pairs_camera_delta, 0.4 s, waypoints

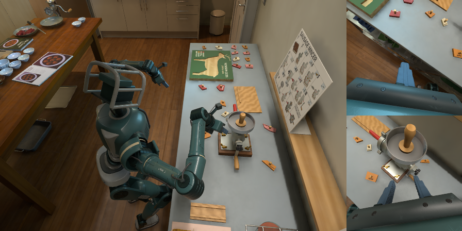R 237 72 1095, 60 34 72, 67 27 -69, 50. L -45 -202 1484, 52 48 71, 28 69 -67, 0. Base. Camera 1118, -5 -69 -73

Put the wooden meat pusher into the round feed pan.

R: position x=-41 y=+90 z=+17 rotation rx=+7.6 ry=+0.9 rz=+15.9 | L: position x=+0 y=+0 z=+0 rotation rx=+0.0 ry=-0.1 rz=+0.0 grip=+1 | base forward=+0 left=+0 turn_left=+0.0
